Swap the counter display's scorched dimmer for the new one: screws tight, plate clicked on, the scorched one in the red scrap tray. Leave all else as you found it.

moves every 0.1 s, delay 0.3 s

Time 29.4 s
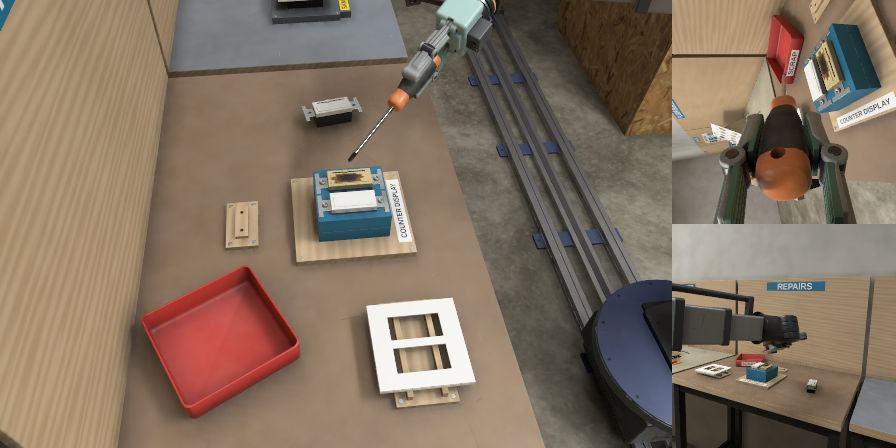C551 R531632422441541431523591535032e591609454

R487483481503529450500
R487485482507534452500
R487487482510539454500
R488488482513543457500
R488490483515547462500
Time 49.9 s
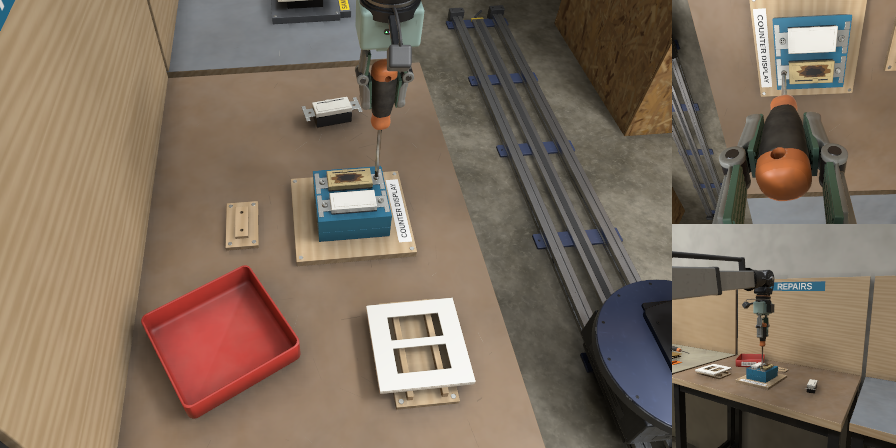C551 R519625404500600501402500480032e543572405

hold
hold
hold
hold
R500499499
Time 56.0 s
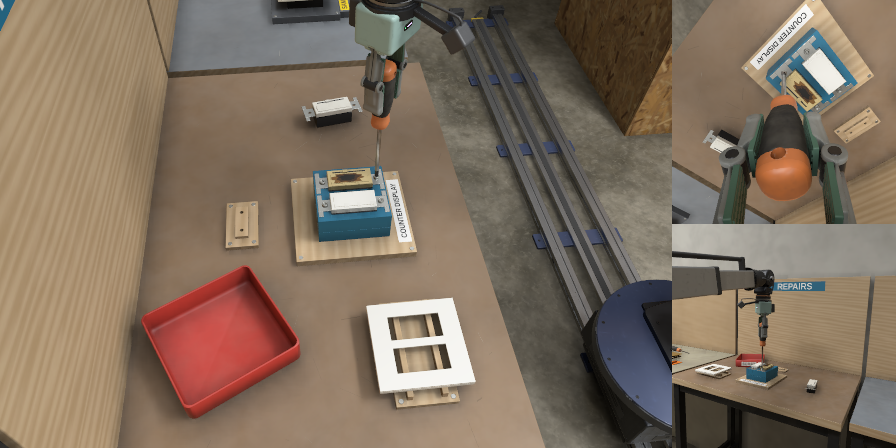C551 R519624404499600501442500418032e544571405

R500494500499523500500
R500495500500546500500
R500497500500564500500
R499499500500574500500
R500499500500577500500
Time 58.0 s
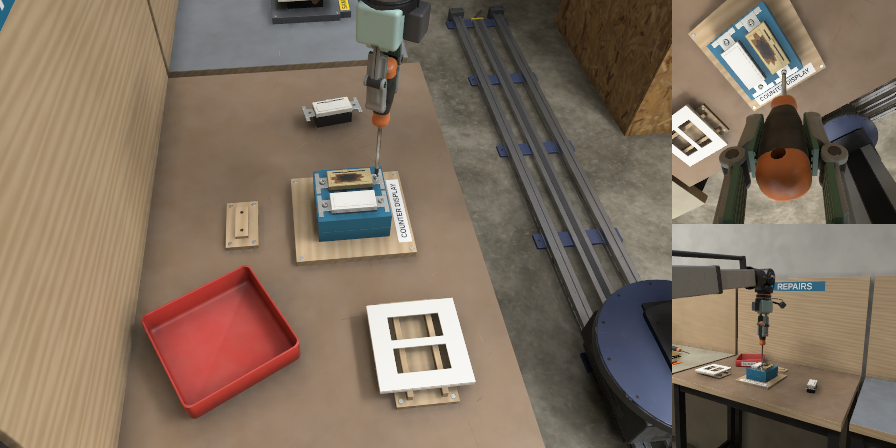C551 R518623404501600499560500580032e543570405

R500503500500437500500
R499502500500426500500
R499502500500422500500
R499502500500420500500
R499502500500420500500
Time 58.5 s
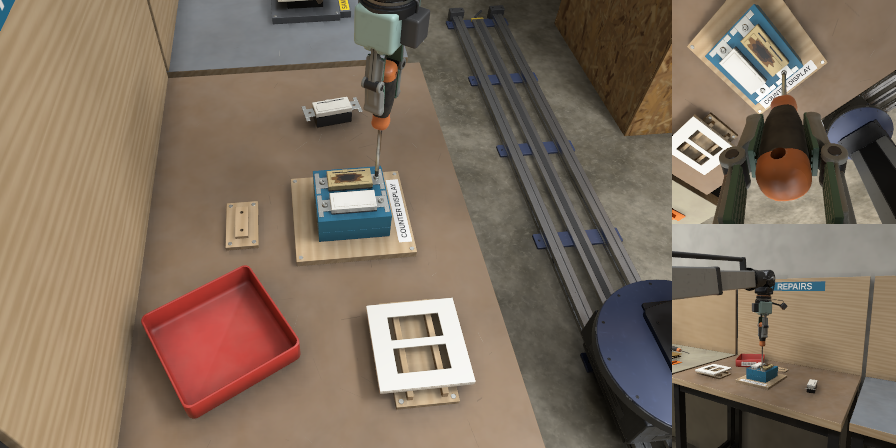C551 R519624404501600500537500593032e543571405

R500502500500420500500
R500502499500420501500
R500502499500420501500
R500502499500420501500
R499502500500420500500
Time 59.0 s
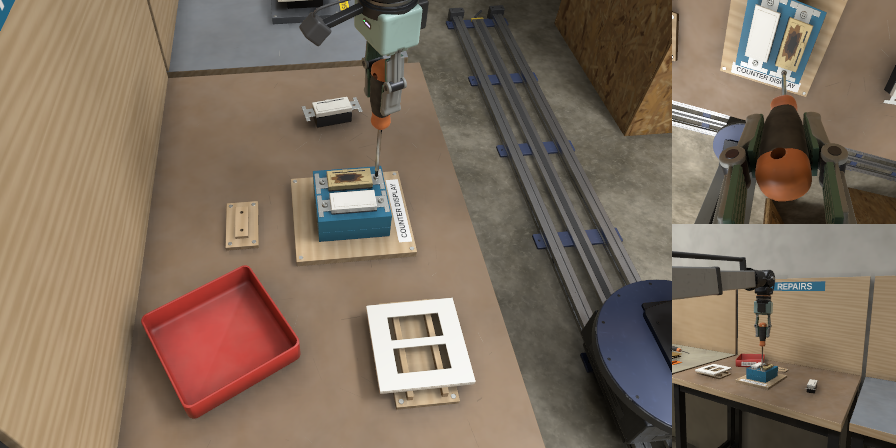C551 R518624404501600500447500585032e542571405

R499503500500420500500
R499503500500420500500
R500503500500420500500
R500503500500424500500
R500503500500443500500
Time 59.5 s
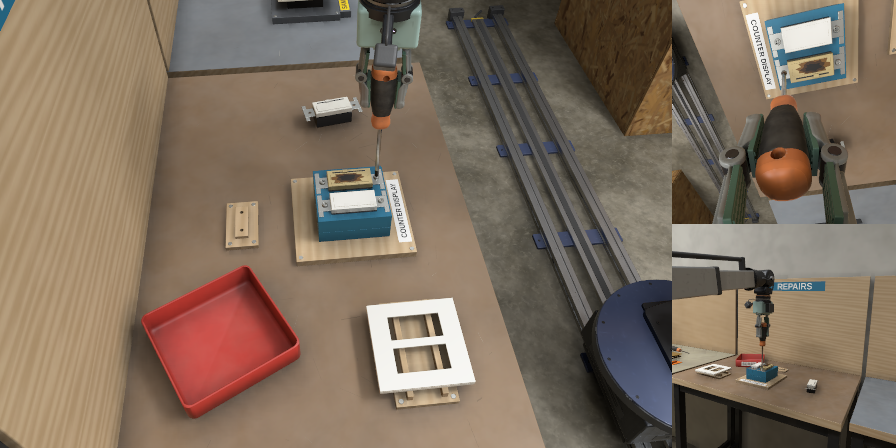C551 R518624404500600501400500496032e543571404

hold
hold
hold
hold
hold
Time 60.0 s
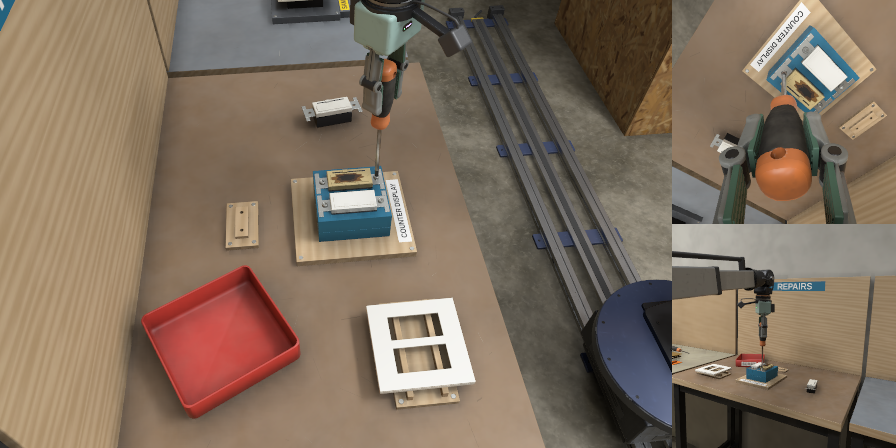C551 R519624404499600501440500420032e543571405

R500499499
R500496499
R499490499499502500500
R499485500499509500500
R496487500499526500500
R494492500500544500500
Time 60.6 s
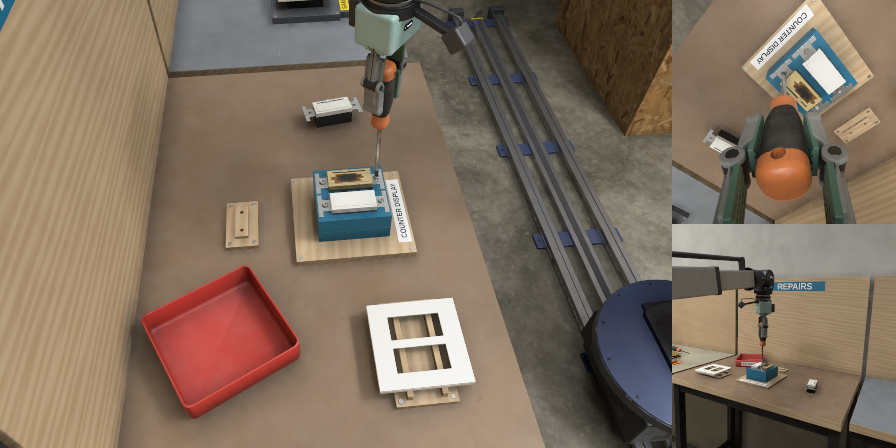C551 R518624403499600501442500418032e543571404

R491496499500558500500
R491498499500565500500
R490499499499567500500
R490500499499568500500
R490500499499569500500
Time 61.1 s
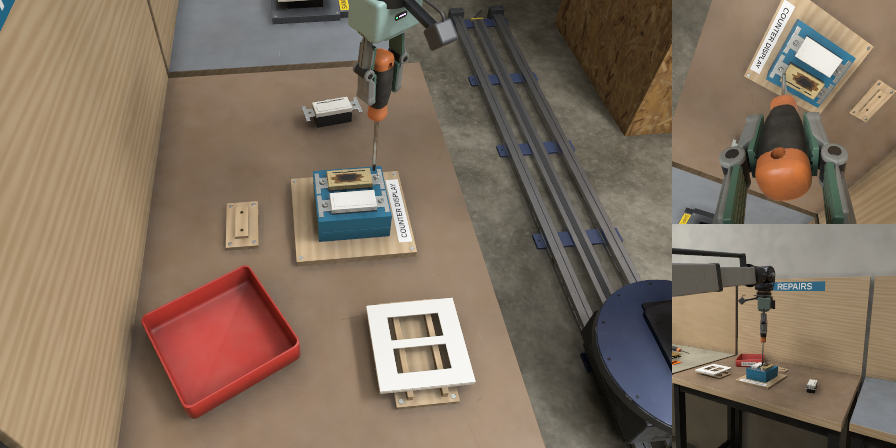C551 R517620403499600500412500452032e541568405

R490500499500569500500
R490500499500569500500
R490500499500569500500
R490500499499569500500
R490500499499569500500
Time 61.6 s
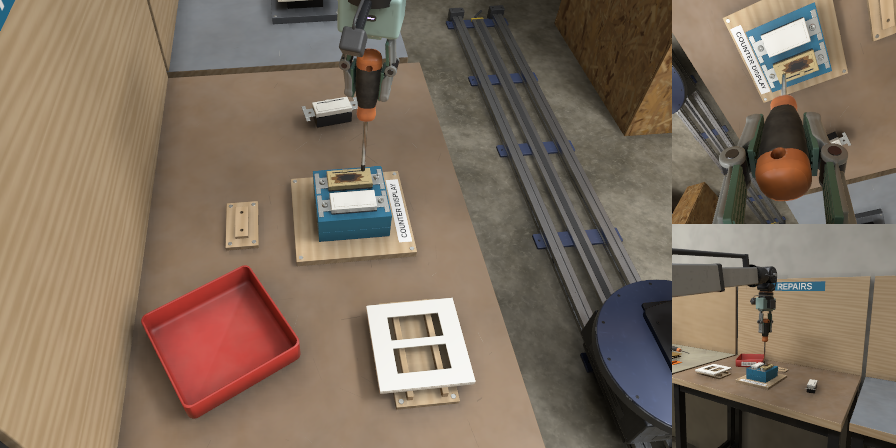C551 R513620403499600500409500540032e537568404

R490500499499569500500
R490500499499569500500
R490500499499569500500
R491500499499569500500
R491500499499570500500
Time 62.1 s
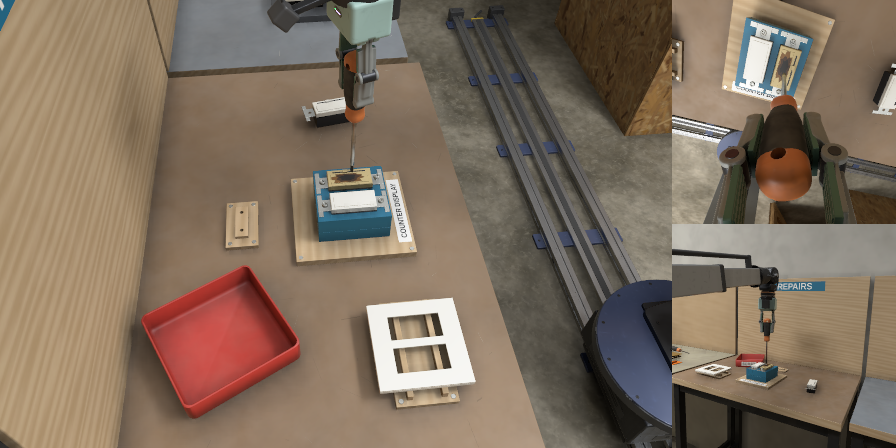C551 R509620403499600500468500595032e534568404

R491500499500570499500
R490500499500569499500
R490500499499569499500
R490501499499569500500
R490500499499569500500
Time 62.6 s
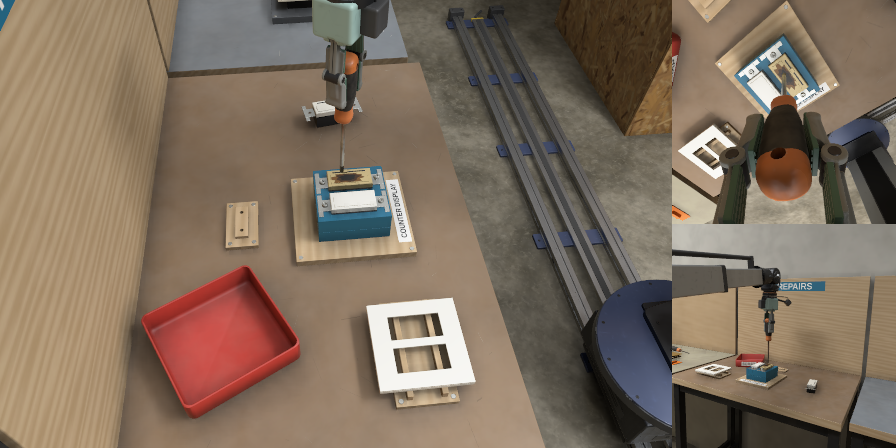C551 R506621402499600499557501582032e531568404

R490500499500569500500
R490500499500569499500
R491500499500567499500
R491500499499563500500
R493500499499552500500
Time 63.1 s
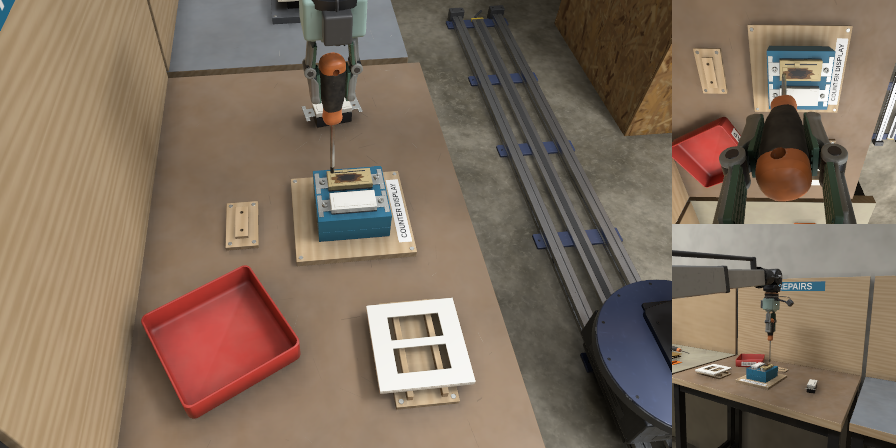C551 R502621402499600499600501505032e527568404

R495500500499539500500
R497500500500523500500
R499500500500512500500
hold
hold
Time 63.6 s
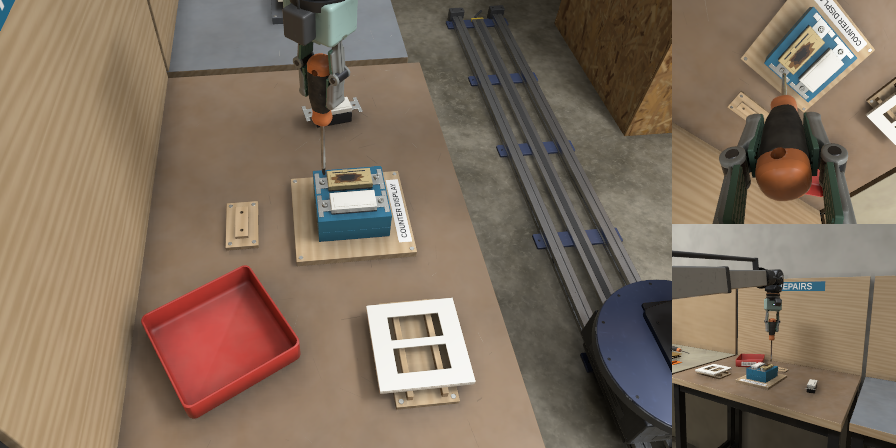C551 R498621402499600499572500430032e523568404

hold
hold
R500503500
R500506500
R499508501
R499509501
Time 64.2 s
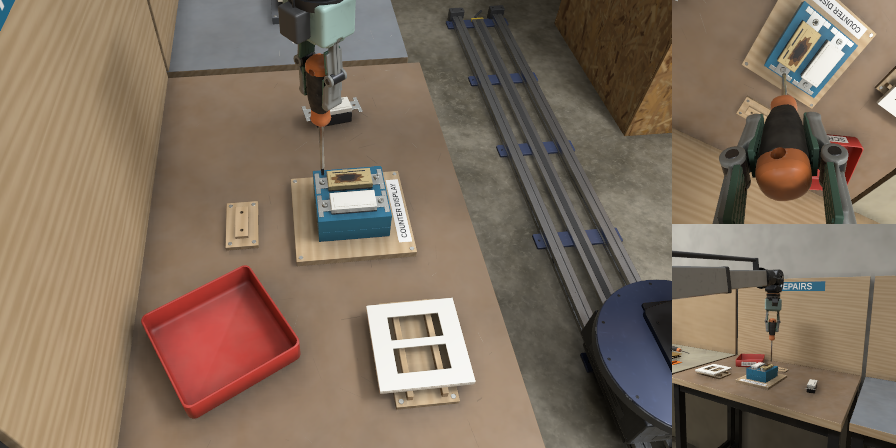C551 R498621402499600499567500426032e523568404

R499510501
R500511500500496501500
R500508500500475501500
R500505500500451501500
R499503500500431500500
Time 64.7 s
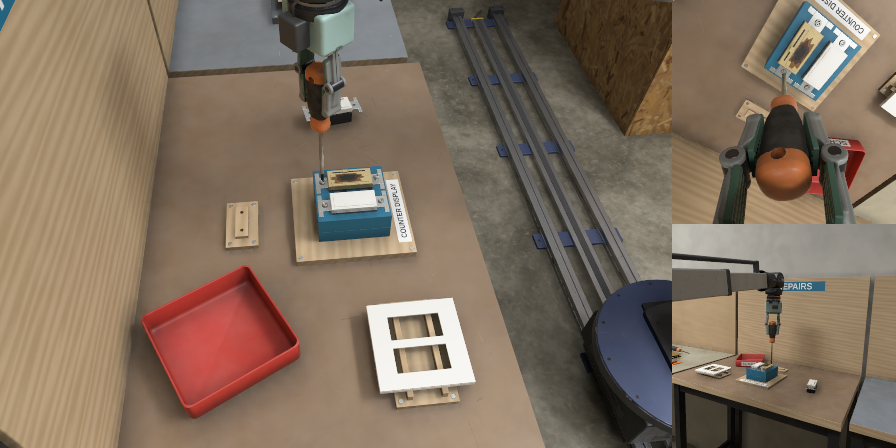C551 R498625402499600499567500426032e523571404

R499503500500421500500
R499504500500417500500
R499503500500416500500
R499502500500416500500
R499502500500415500500
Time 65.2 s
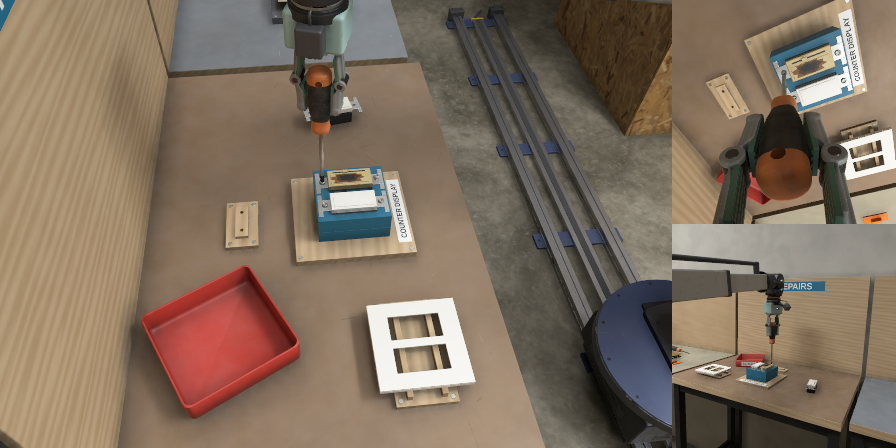C551 R498625402500600499600500498032e523572404

R499502500500415500500
R499502499500415500500
R499502499500415500500
R499502499500415500500
R500502499500415500500
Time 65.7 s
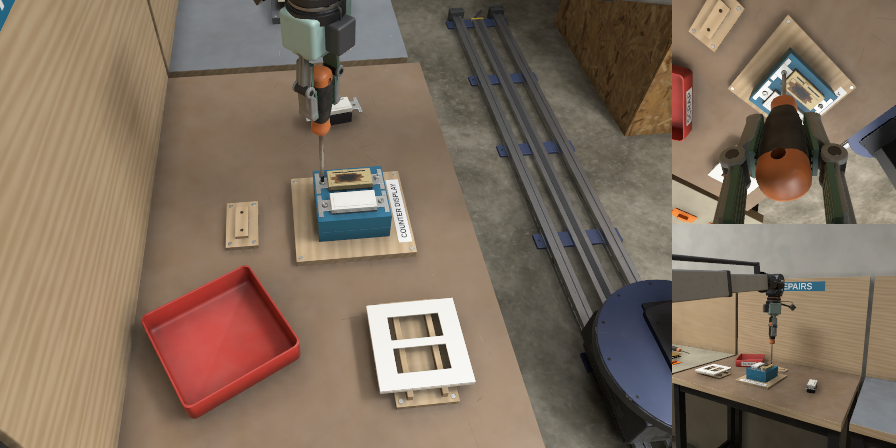C551 R498625402501600499555500584032e522572404

R500502499500415500500
R500502499500415500500
R500502499500416500500
R500502500500416500500
R500502500500416500500
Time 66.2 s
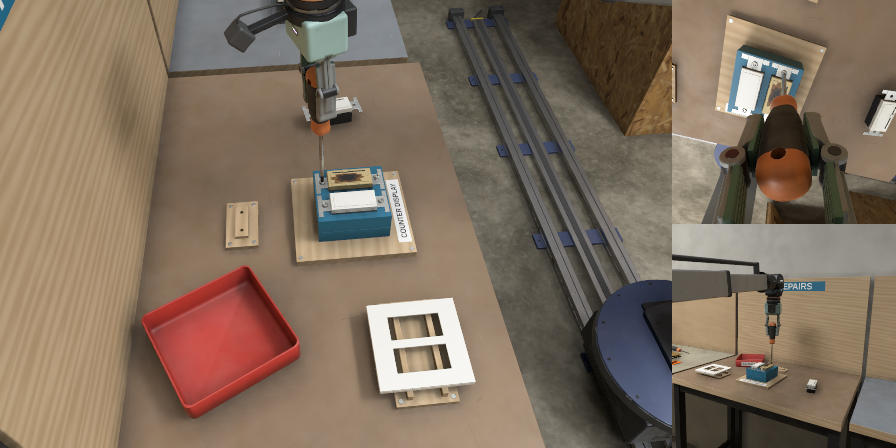C551 R498625402501600501448500586032e521572403

R500502500500415500500
R500502500500415500500
R500502500500415500500
R500502500500419500500
R500502500500440500500
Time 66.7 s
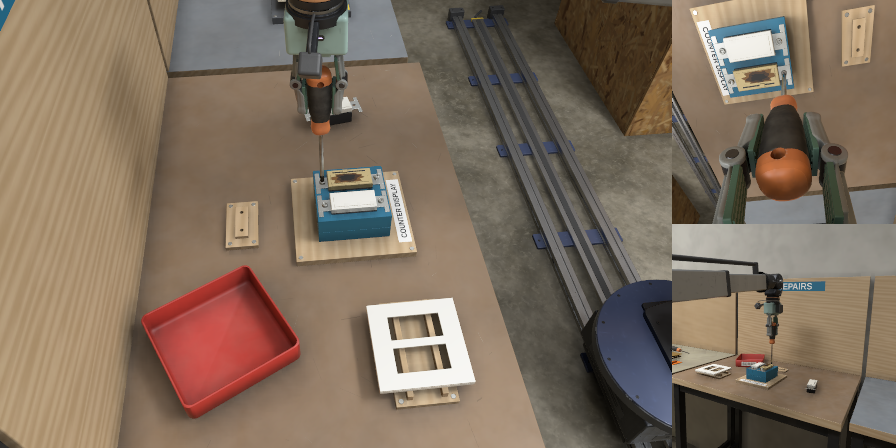C551 R498625402500600502402500480032e522572402

hold
R500502500500484500500
hold
hold
hold
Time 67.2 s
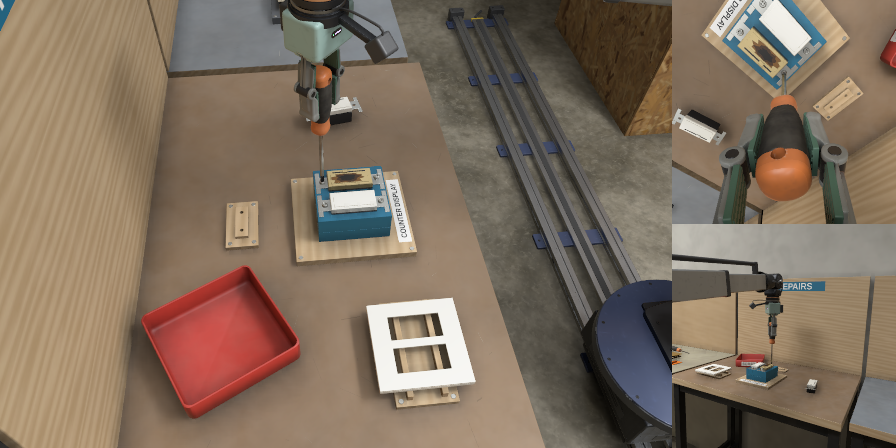C551 R498625402499600501440500420032e523572402

hold
R500499500
R500496500500505500500
R500495500500525500500
R500495500500550500500
R499497500500569500500
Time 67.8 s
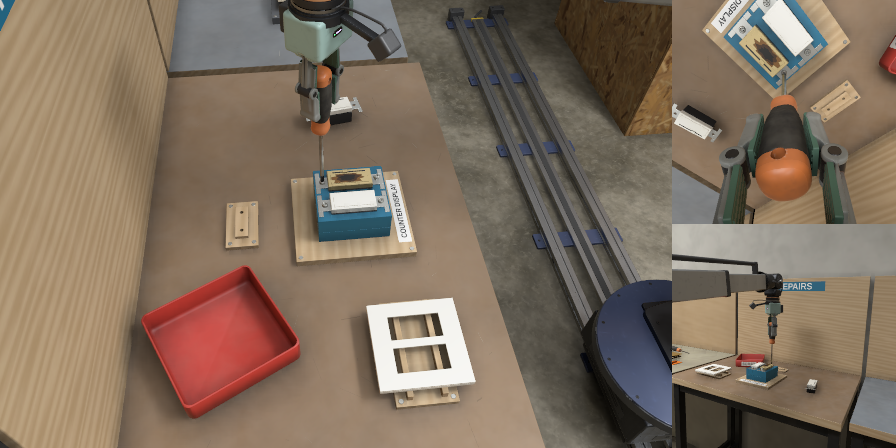C551 R498625402499600501443500418032e523572403

R499499499500579500500
R499499500500582500500
R500499500500583500500
R500500500500584500500
R500500500500584500500
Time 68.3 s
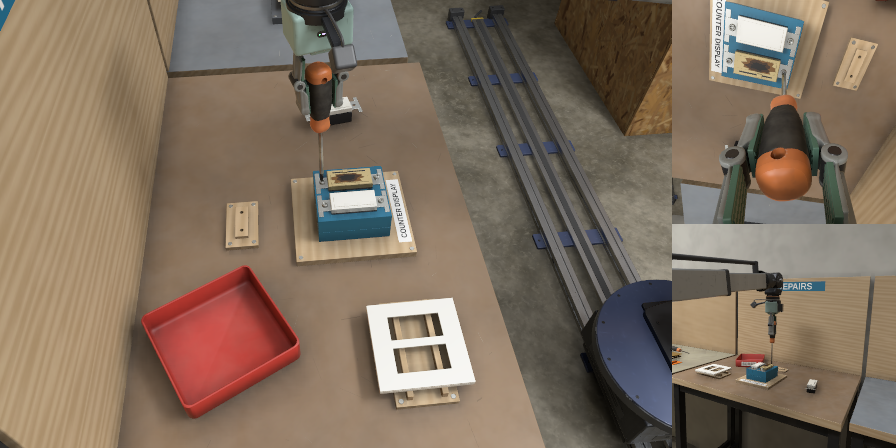C551 R498624401500600501401500487032e522570402

R500500500500584500500
R500500501500584500500
R500500501500584500500
R500500501500584499500
R500499500500584500500
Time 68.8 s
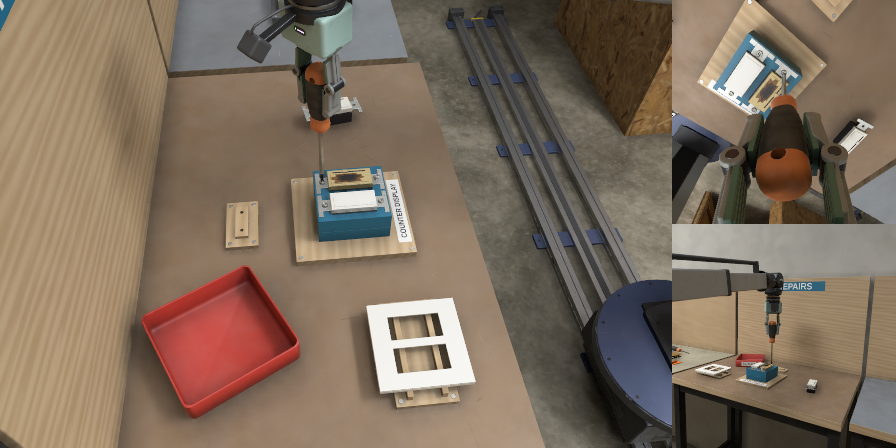C551 R498624402501600501445500583032e522570403

R500499500500584500500
R500499500500584500500
R500500500500584500500
R500500501500584500500
R501500501500585500500
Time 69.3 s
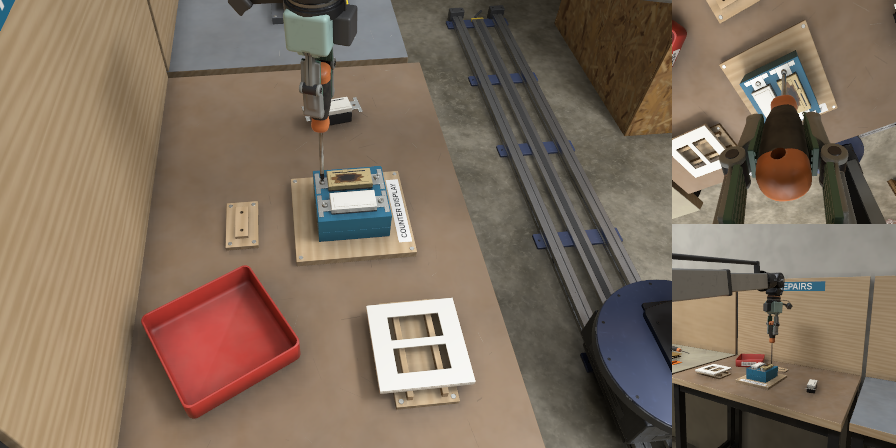C551 R498624402501600499551500586032e522570404

R501500500500585500500
R501500500500585500500
R500500500500584500500
R500500500500580500500
R500503500500559500500
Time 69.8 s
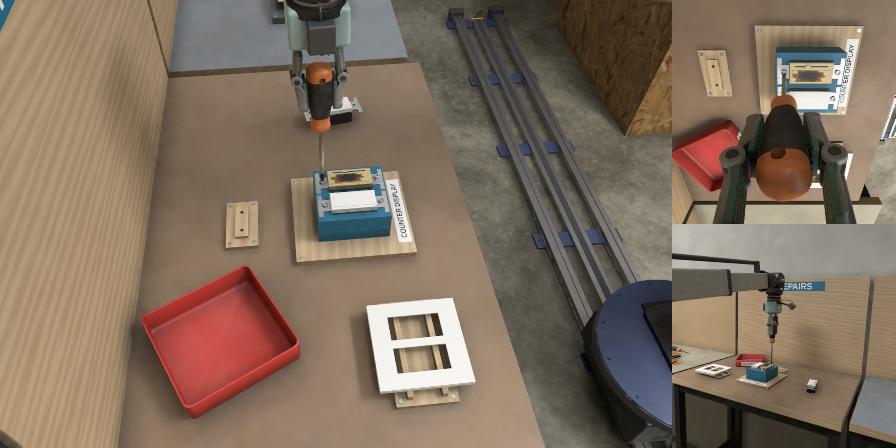C551 R498624402500600498600500491032e523570404

R500507500500531500500
R500507500500490500500
R500505500500456500500
R500503500500433500500
R499503500500421500500
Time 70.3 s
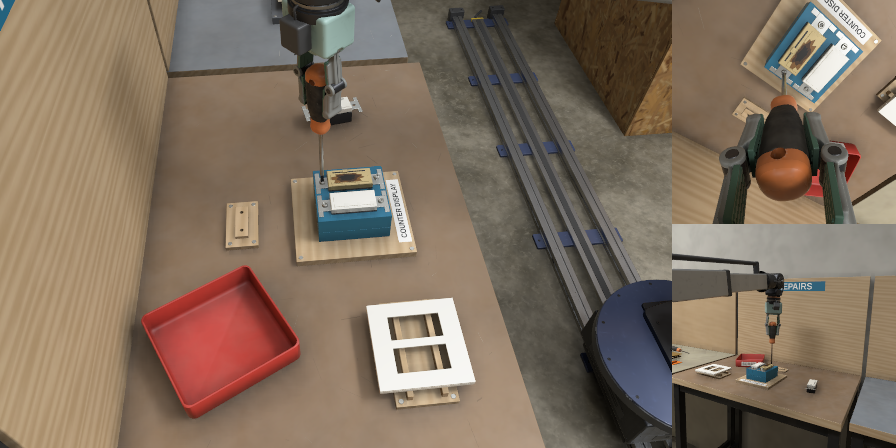C551 R498625402499600499572500431032e523572404

R499503500500417500500
R499503500500415500500
R499503500500415500500
R499503500500415500500
R499503500500415500500
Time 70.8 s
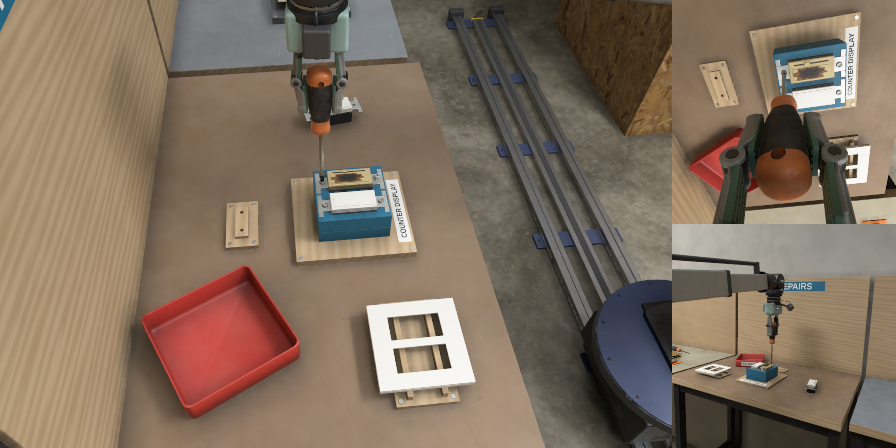C551 R498625402500600498598500520032e522572404

R499503499500415500500
R499503499500414500500
R500503499500414500500
R500503499500414500500
R500503499500415500500
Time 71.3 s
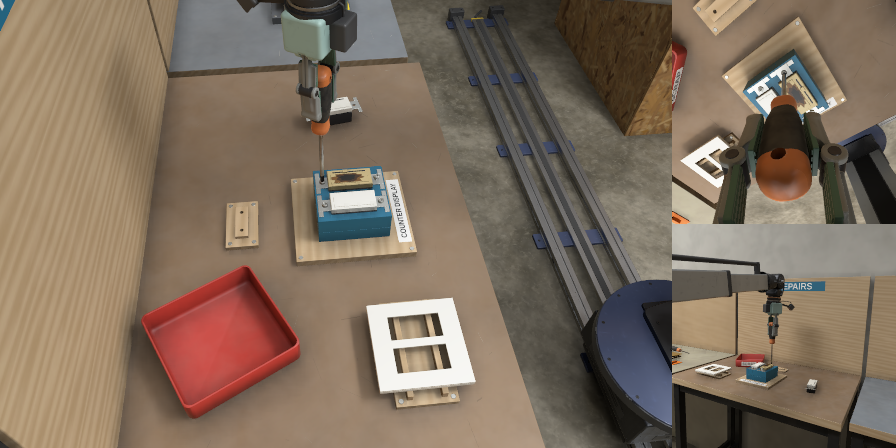C551 R498625402502600500525500597032e521572403

R500503499500415500500
R500503500500415500500
R500503500500414500500
R500503500500414500500
R500503500500414500500
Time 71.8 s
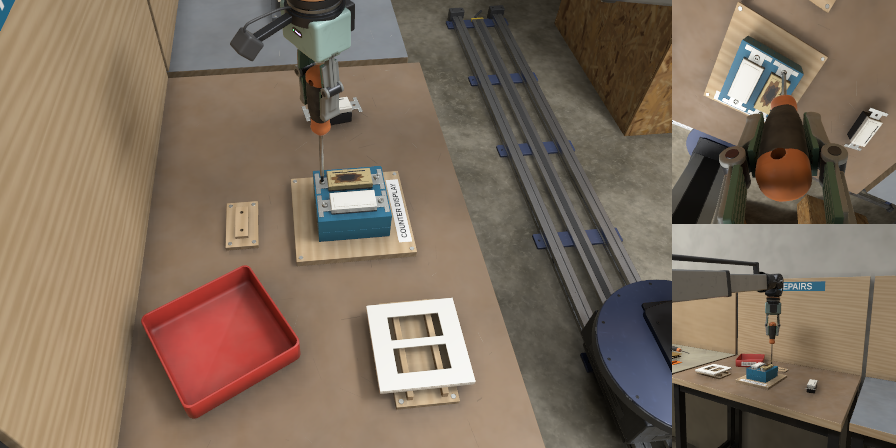C551 R498625402501600501431500573032e521572403

R500503500500415500500
R500503500500415500500
R500502500500419500500
R500499500500439500500
R500496500500468500500
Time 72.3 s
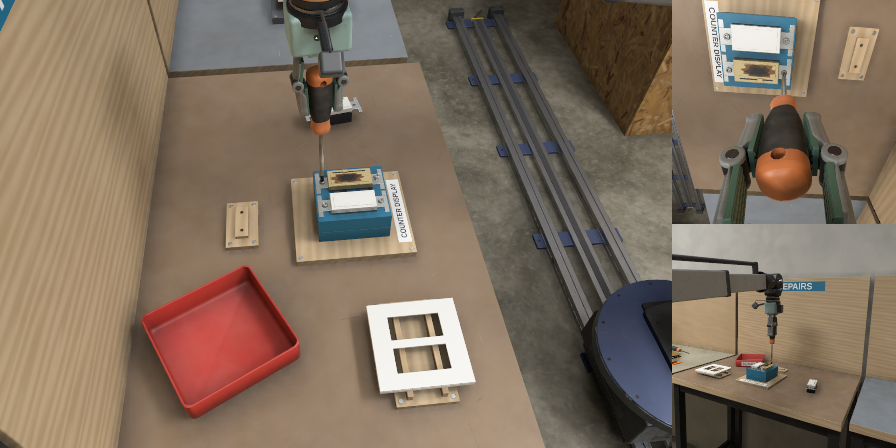C551 R498625402500600501405500469032e522572402

R500495500500508500500
R500495500500543500500
R500497499500567500500
R499499499500578500500
R499499500500582500500
